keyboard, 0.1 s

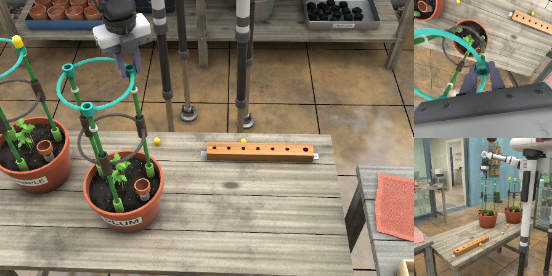R -194 686 794, 0 100 0, 89 0 46, 24. Base. Camera 1218, -2 76 65, 100 3 0

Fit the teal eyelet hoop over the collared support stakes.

> f7 x10
